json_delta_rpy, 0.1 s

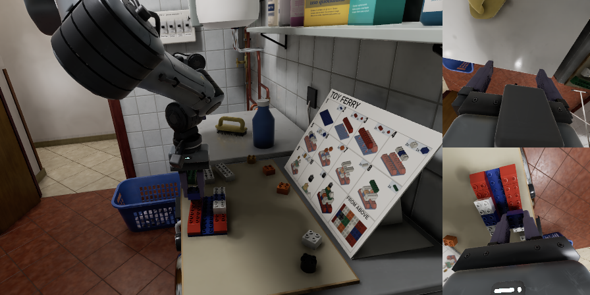R 215 -249 82, 0 0 -100, -99 16 0, 30. L 294 260 137, 0 0 -100, 0 -100 0, 94. Base. Camera 205 -878 474, 13 91 -40, 98 -17 -7

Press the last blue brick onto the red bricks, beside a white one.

{"right": {"position": {"x": -0.2, "y": -0.1, "z": -3.1}, "grip": 0.00}}
